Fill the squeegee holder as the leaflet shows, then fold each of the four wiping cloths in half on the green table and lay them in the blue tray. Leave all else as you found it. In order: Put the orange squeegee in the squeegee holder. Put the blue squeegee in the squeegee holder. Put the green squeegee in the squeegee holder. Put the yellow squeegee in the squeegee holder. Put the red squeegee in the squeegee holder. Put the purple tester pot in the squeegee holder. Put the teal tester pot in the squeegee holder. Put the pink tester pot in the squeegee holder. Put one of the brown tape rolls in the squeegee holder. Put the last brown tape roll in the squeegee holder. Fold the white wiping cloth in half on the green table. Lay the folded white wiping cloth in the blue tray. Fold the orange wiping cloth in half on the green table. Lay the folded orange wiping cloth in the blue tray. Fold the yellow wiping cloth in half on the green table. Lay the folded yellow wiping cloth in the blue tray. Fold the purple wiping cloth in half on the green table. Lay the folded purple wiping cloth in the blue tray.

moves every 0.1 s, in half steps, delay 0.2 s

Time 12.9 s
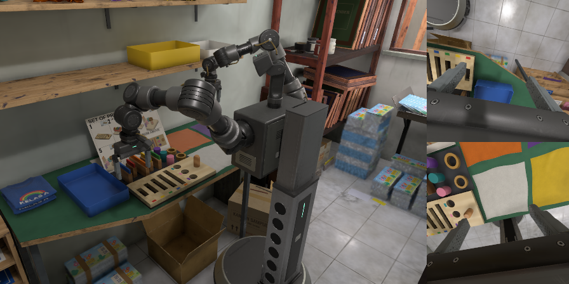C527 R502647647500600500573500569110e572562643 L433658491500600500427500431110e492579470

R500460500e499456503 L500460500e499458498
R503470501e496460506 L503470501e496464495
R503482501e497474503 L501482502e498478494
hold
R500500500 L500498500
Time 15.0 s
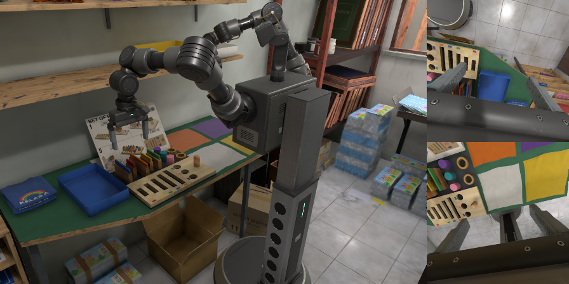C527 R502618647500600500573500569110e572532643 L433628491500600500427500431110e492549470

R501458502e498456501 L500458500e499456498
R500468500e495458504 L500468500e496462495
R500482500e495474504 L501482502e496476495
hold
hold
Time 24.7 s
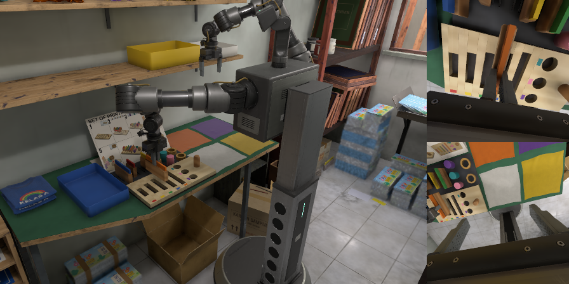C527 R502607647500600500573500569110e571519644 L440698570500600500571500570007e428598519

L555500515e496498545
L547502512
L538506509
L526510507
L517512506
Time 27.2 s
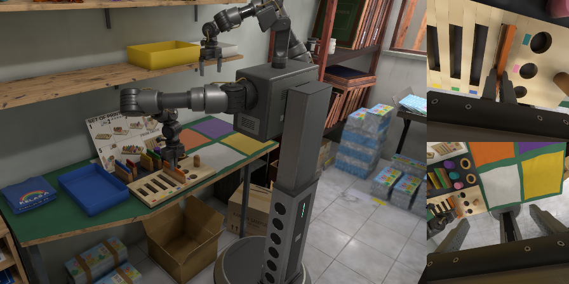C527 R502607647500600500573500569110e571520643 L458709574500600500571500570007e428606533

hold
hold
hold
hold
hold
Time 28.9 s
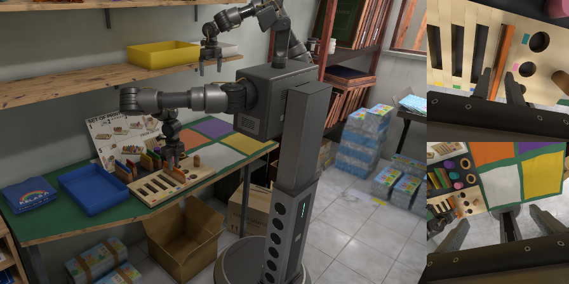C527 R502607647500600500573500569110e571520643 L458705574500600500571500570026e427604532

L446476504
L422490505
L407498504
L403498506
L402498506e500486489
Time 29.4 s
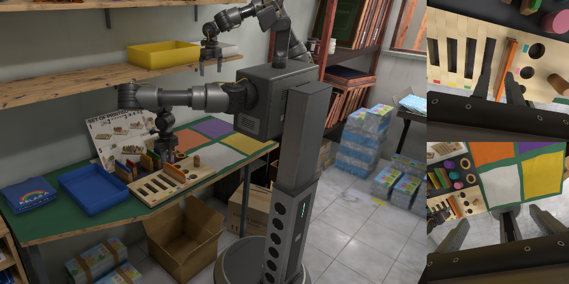C527 R502607647500600500573500569110e571520643 L449698575500600500571500570026e428599526

L403498506501500502500
L402498506
L403498506
L403498506
L405498505
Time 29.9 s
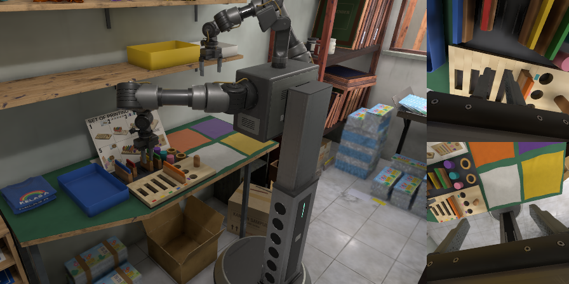C527 R502607647500600500573500569110e571519643 L425698576500600500571500570026e428597524

L410498505
L419500506
L432508503
L449518503
L472530500
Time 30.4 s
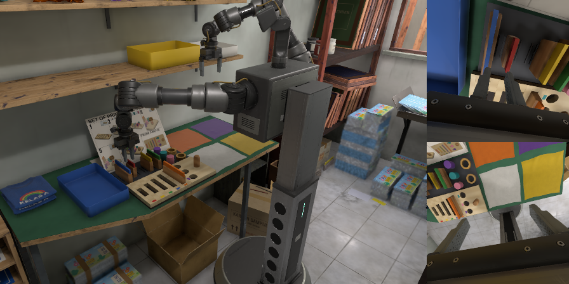C527 R502607647500600500573500569110e571519643 L402697578500600500571500570026e427598531

L489538500
L498540501
L501536502
L501526502
L500520500
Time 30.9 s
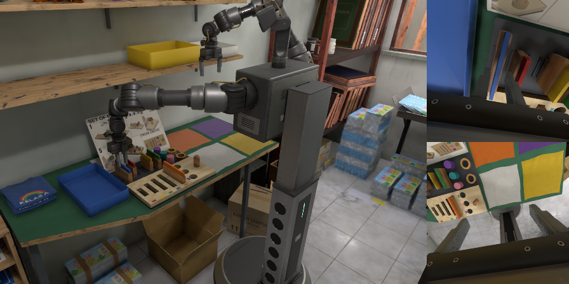C527 R502607647500600500573500569110e571519643 L395705578500600500571500570026e427603537

hold
hold
L502500499
hold
hold
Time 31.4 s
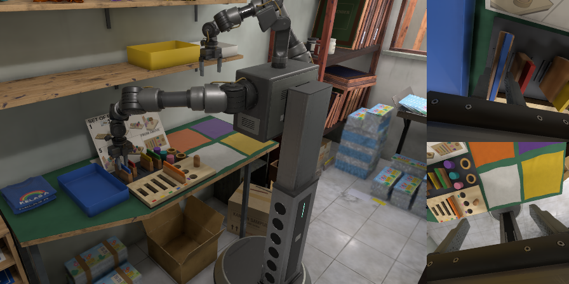C527 R502607647500600500573500569110e571519643 L395709578500600500571500570026e428606538

L500500500500500500474
hold
hold
hold
hold
hold
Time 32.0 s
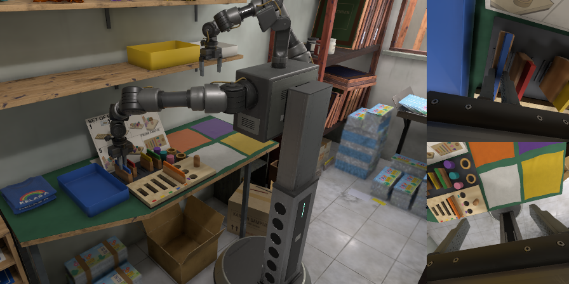C527 R502607647500600500573500569110e571519643 L395709578500600500571500570008e428606538

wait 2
L500492500
L500484500
L500472500
L502464499
L504454499
L505448496
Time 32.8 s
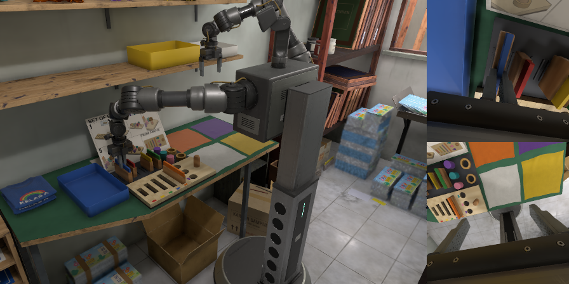C527 R502607647500600500573500569110e571519643 L395707578500600500571500570007e428604537

L511440489e501456474
L521438481
L534440476
L546446475
L561466480
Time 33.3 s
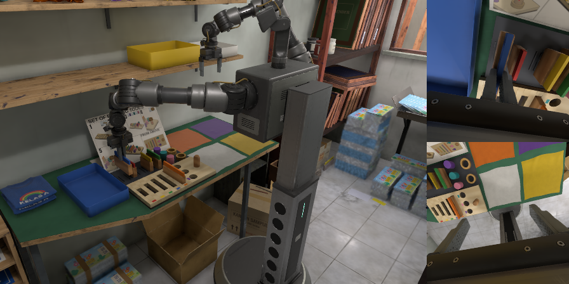C527 R502607647500600500573500569110e571520643 L397694576500600500571500570007e427595531

L575484488
L584496495
L587500496
L588500495
L587498496
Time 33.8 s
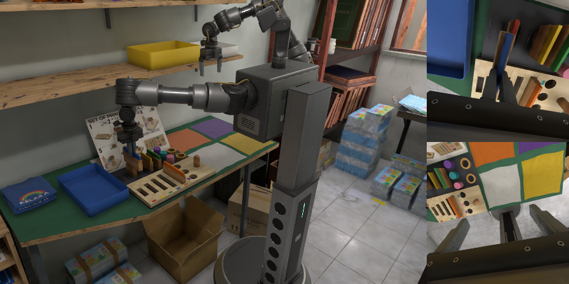C527 R502607647500600500573500569110e571520643 L412686572499600500571500570007e429591519

L588498495
L586500494e501494502
L586500494e500496504
L581502494e498500507
L569510490e498510505
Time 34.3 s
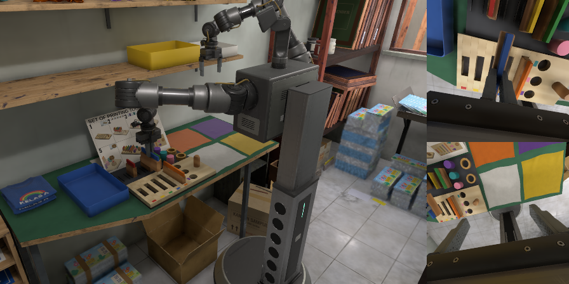C527 R502607647500600500573500569110e571520643 L433687571499600500571500570007e429592516

L554522485e498516505
L537534484e498518505
L524542484e498526501
L511542489e498524501
L504540494
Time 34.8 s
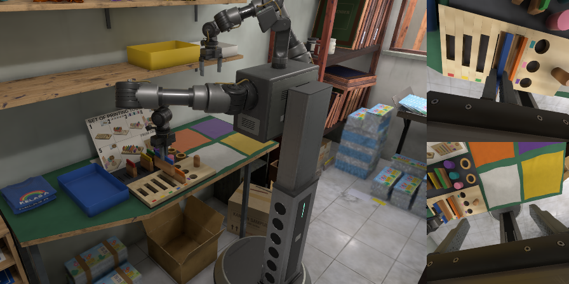C527 R502607647500600500573500569110e571520643 L449691568500600500571500570007e429594518

L502534499
L502530499
L500520500
L500514500
hold
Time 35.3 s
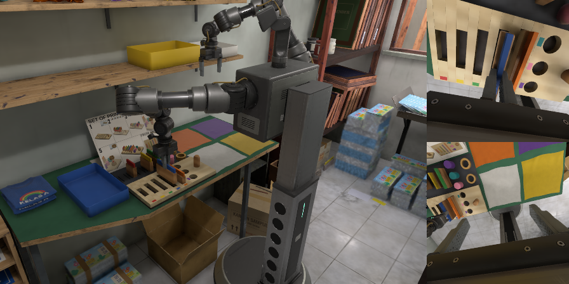C527 R502607647500600500573500569110e571519644 L451700566500600500571500570007e428600519

hold
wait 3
L500500500
hold
L499504498
L500508500
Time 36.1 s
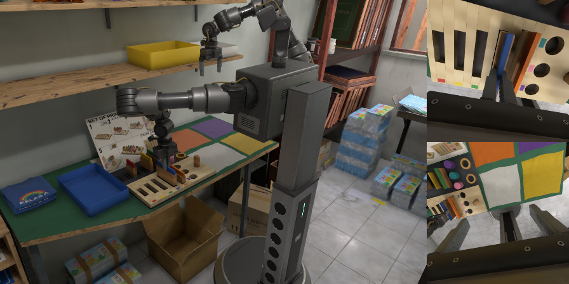C527 R502607647500600500573500569110e571519644 L450702566500600500571500570007e428601519

L502510499
L502510499
L500510500
L500510500
L500510500
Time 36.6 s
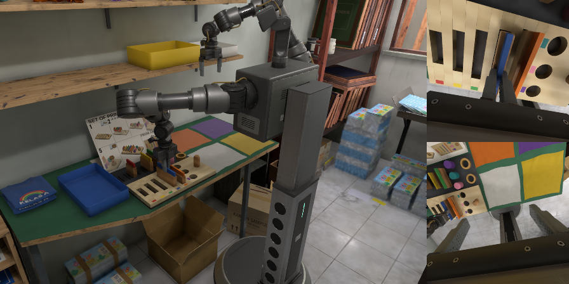C527 R502607647500600500573500569110e571519644 L450705566500600500571500570007e428603519

L502512499
L502512499
L500510500
L500510500
L500510500
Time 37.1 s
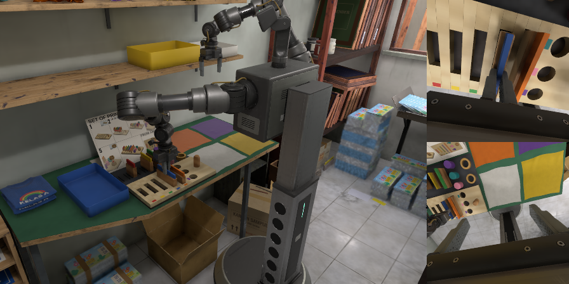C527 R502607647500600500573500569110e571519644 L450708566500600500571500570007e428605520

L502508499
L500498500
hold
hold
hold
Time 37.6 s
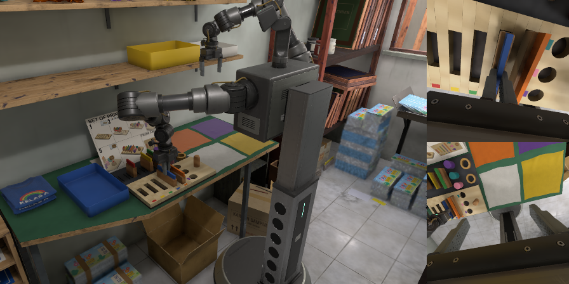C527 R502607647500600500573500569110e571519644 L450709566500600500571500570007e428605520

hold
hold
L503500501500500500519
hold
hold
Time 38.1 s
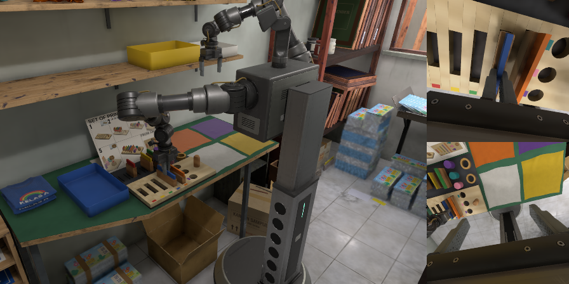C527 R502607647500600500573500569110e571519643 L450709566500600500571500570007e428605520

hold
hold
hold
L500490500
L500480500
L500468500
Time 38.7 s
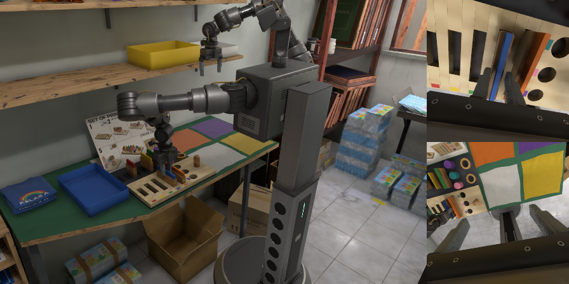C527 R502607647500600500573500569110e571519644 L451709566500600500571500570026e428605520

L499462503
L495458509
L489462521
L478476543
L468488566
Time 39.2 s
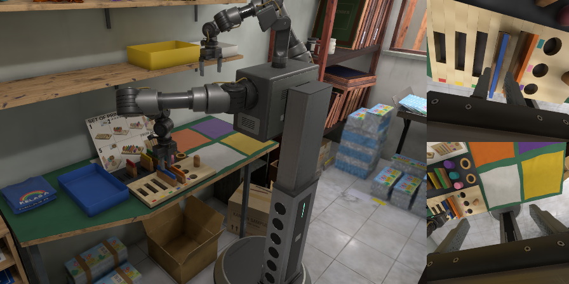C527 R502607647500600500573500569110e571519644 L450700567500600500571500570026e428601519

L460496578e495486575
L457498583e498492576
Re500500500 L456498584e499494574
L457498583
L457496583
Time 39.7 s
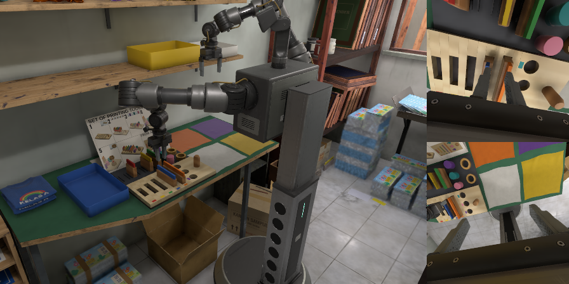C527 R502607647500600500573500569110e571520643 L441698584500600500571500570026e427598532

L459500581
L459498576
L464500568
L474508553
L482520537
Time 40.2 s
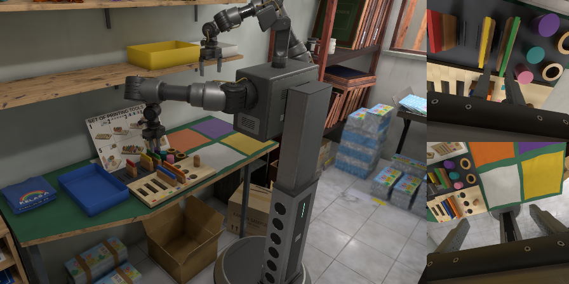C527 R502607647500600500573500569110e571519643 L431697604500600500571500570026e429598549

L489532521
L495540509
L498540501
L500534500
L500524500
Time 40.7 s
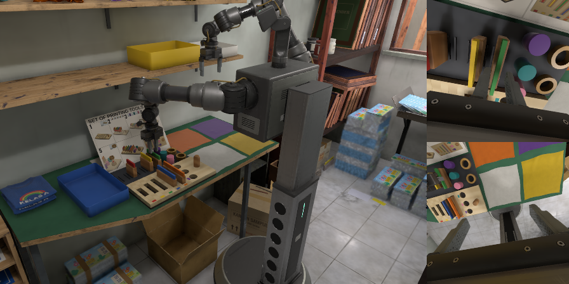C527 R502607647500600500573500569110e571519643 L428704611500600500571500570026e431602559

L500518500
L502510499
hold
hold
hold
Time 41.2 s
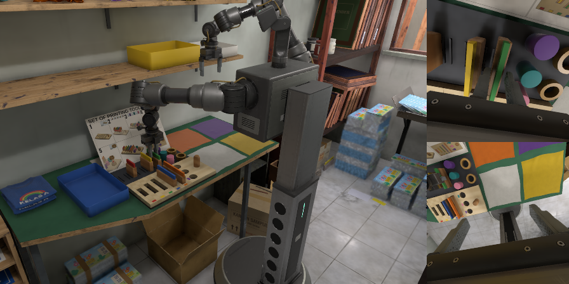C527 R502607647500600500573500569110e571519643 L428709611500600500571500570026e431606560

L500498500500500500474
hold
hold
L500500500
hold
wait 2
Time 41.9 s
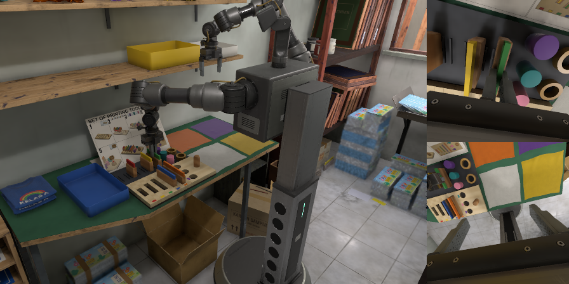C527 R502607647500600500573500569110e571519643 L427709611500600500571500570007e431606560

hold
L500492500
L500484500
L500472500
L502462499e497470497
L504450499
L507444495
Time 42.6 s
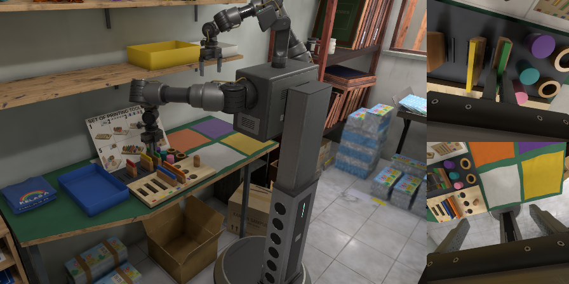C527 R502607647500600500573500569110e571519643 L427706611500600500571500570007e431605559

L514440486
L523436476
L528440461
L526454445
L522472429
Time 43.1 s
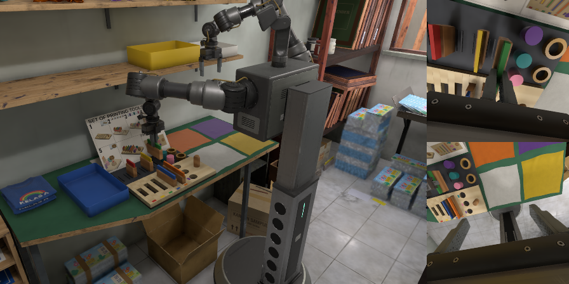C527 R502607647500600500573500569110e571519644 L431691607500600500571500570007e430595554

L517488418
L514498411
L514500409e500496416
L514500411
L514498411
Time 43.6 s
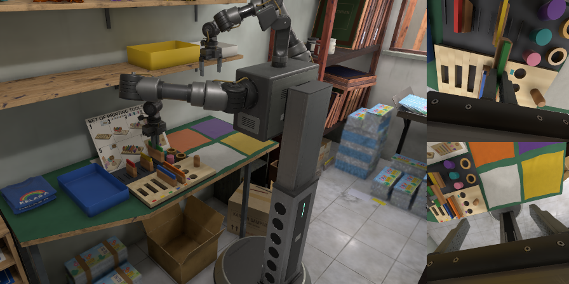C527 R502607647500600500573500569110e571519644 L435687589500600500571500570007e428592536

L515498412
L514502415
L515508423
L518516437
L521530455
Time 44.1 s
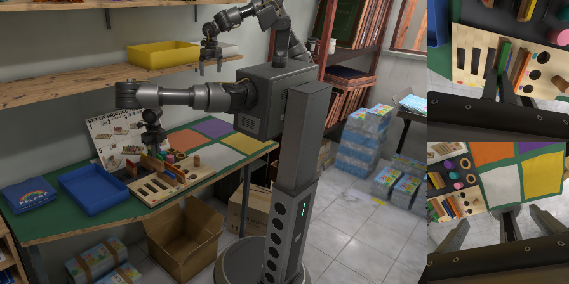C527 R502607647500600500573500569110e571519644 L438687567500600500571500570007e429593515

L519540471
L514546486
L508544493
L503538497
L502530499e496506512
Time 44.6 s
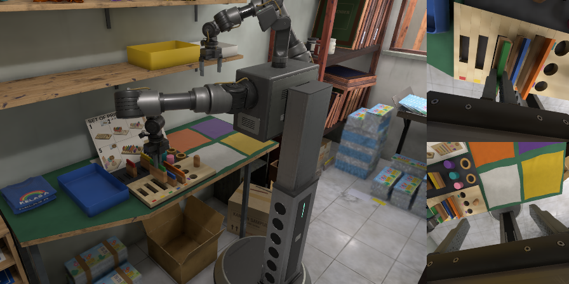C527 R502607647500600500573500569110e571519644 L442696558500600500571500570007e431598506

L501522502e498502511
L501514502e498504505
L500508500
L500502500
hold
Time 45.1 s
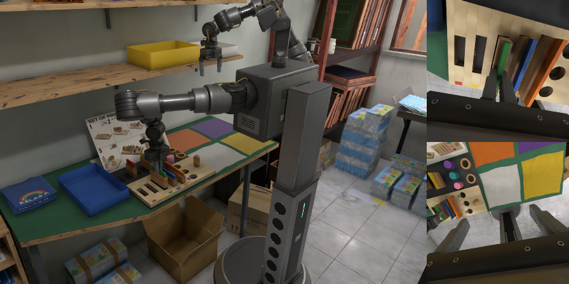C527 R502607647500600500573500569110e571519643 L442702558500600500571500570007e431601508

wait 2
L501500497
L499504498
L499508498
L500510500
L502512499
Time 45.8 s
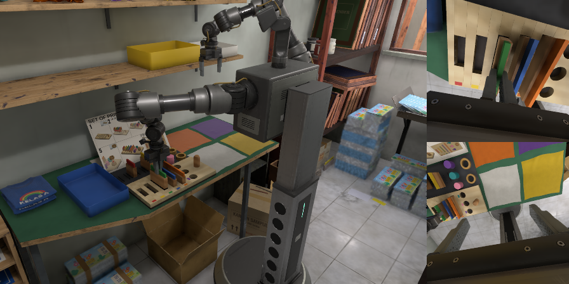C527 R502607647500600500573500569110e571519643 L442703558500600500571500570007e431601508

L502510499
L500510500
L500510500
L500512500
L500510500
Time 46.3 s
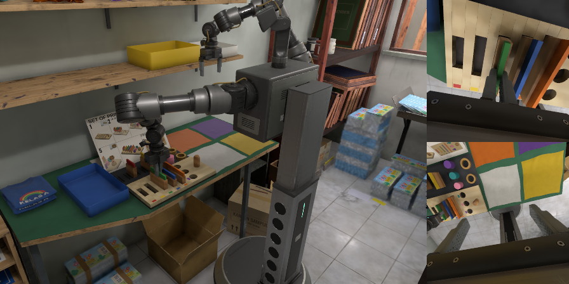C527 R502607647500600500573500569110e571519643 L442706558500600500571500570007e431603508

L500510500
L501510502
L503510501
L500498500
hold
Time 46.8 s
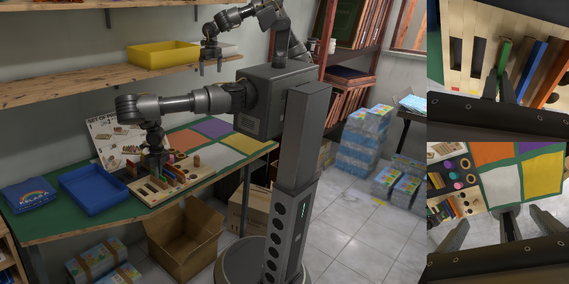C527 R502607647500600500573500569110e571519643 L442709558500600500571500570007e430604509

L500498500
hold
hold
hold
L503500501500500500519
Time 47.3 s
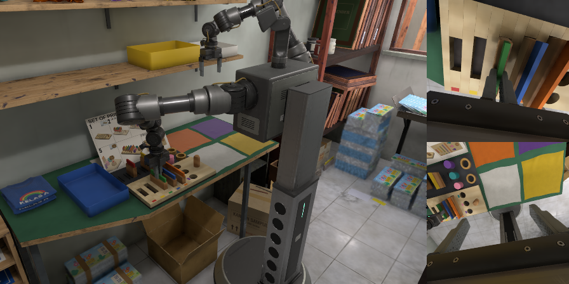C527 R502607647500600500573500569110e571519643 L442709558500600500571500570007e431604509

hold
hold
hold
hold
hold
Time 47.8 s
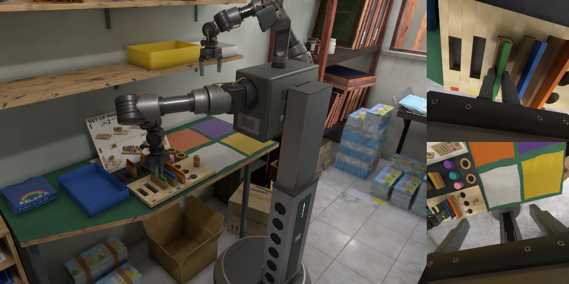C527 R502607647500600500573500569110e571519643 L442709558500600500571500570021e431604509

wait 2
L500492500
L500480500
L500468500
L500460500498500501500
L495458510
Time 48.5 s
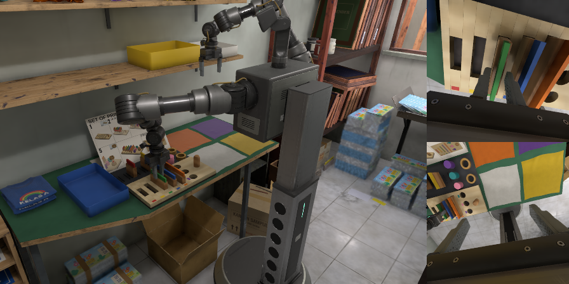C527 R502607647500600500573500569110e571519643 L442707558500600500571500570026e431603509

L488462524
L477476546
L467490564
L460496578
L457498583e488488584
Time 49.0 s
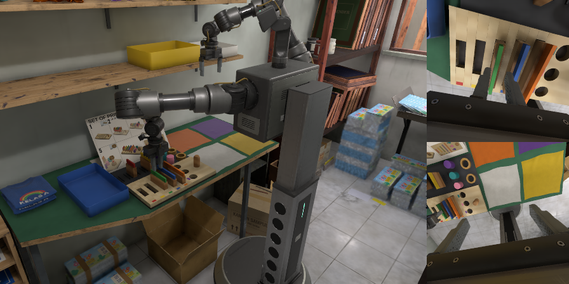C527 R502607647500600500573500569110e571519643 L440698562500600500571500570026e430599511

L456498586
L457498583
L459498583
L458498579
L459498576
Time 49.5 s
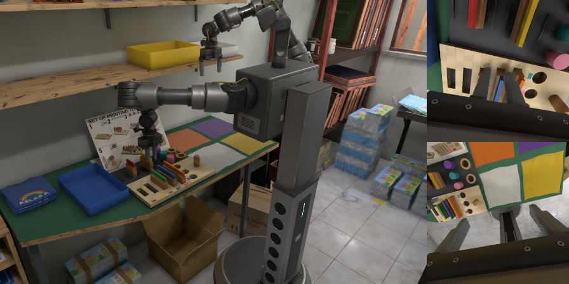C527 R502607647500600500573500569110e571519643 L430698582500600499571500570026e427598531

L463500570
L472510556
L480520538
L490532519
L494538507
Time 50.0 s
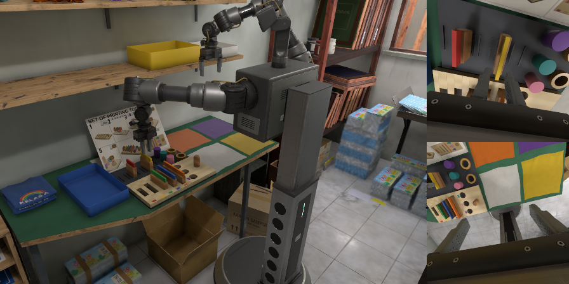C527 R502607647500600500573500569110e571519643 L421698600500600499571500570026e429599548

L500540500
L500534500
L500526500
L500518500
hold
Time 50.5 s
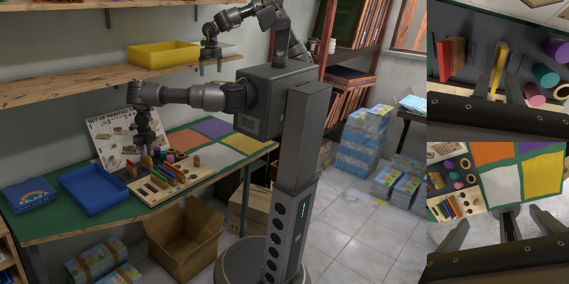C527 R502607647500600500573500569110e571519643 L419707603500600499571500570026e430605553

hold
hold
L500500500500500500474
hold
hold
hold
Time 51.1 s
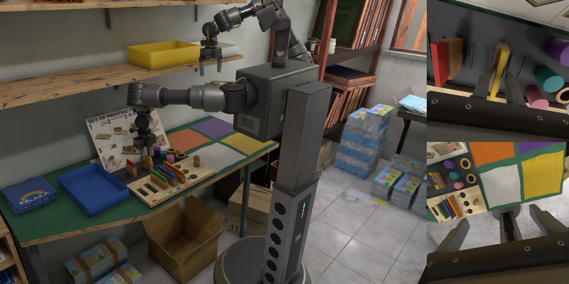C527 R502607647500600500573500569110e571519643 L419709603500600500571500570026e430606553

hold
hold
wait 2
L500490500
L500482500
L500470500
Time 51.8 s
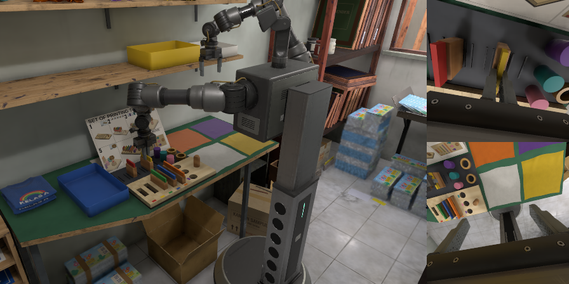C527 R502607647500600500573500569110e571519643 L419709603500600499571500570007e430606553

L502464499e498472494
L504452499
L507444495
L516438487
L523436476
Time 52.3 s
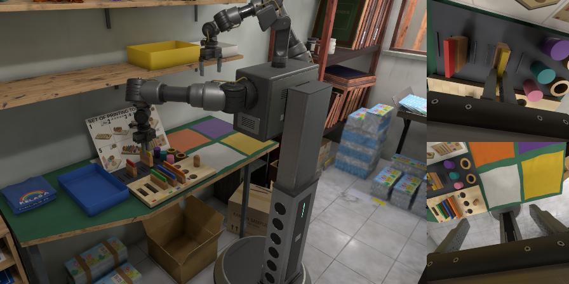C527 R502607647500600500573500569110e571519644 L419701602500600500571500570007e429601551

L528442461
L526452447
L522472429
L517488418
L514498411
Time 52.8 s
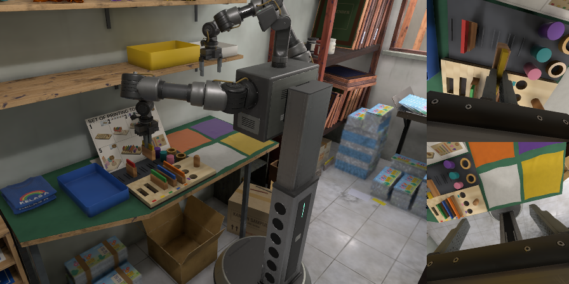C527 R502607647500600500573500569110e571519644 L425687594499600500571501570007e428593541

L513500411e506498412
L514500411e510498410
L514498411e514504411
L514498411e519506411
L513502413e522510414
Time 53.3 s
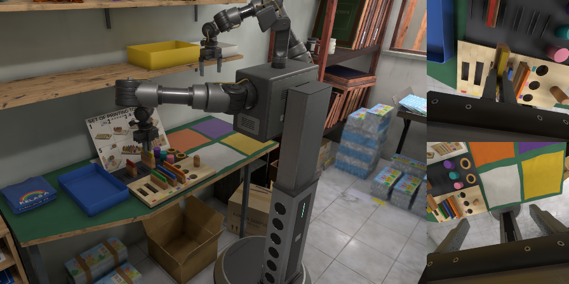C527 R502607647500600500573500569110e571520643 L428687572500600500571500570007e429592520

L516508425e522512425
L518516437
L521530455
L519540471
L514544486
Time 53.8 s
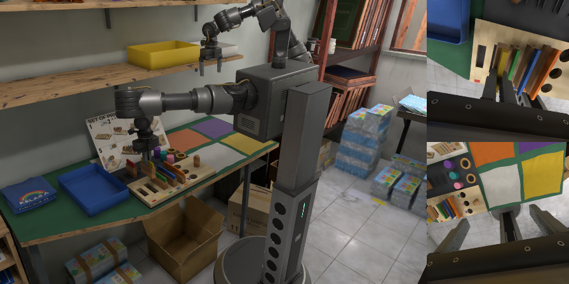C527 R502607647500600500573500569110e571520643 L432689553500600500571500570007e434595500

L509544494
L504538499
L502532499
L500522500
L500516500
